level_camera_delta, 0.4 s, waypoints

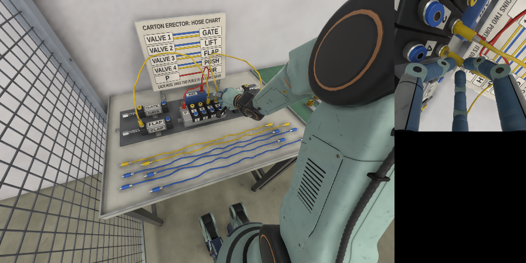R 104 450 559, -41 45 79, -16 -89 43, 13, tips 0 -16 147, 12 7 147, -11 7 146. Base. Head -17 53. Camera 553, 0 80 60, 100 0 0

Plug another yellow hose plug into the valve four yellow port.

R497499500488498492502t500500500i501500500m498501501 B500500500
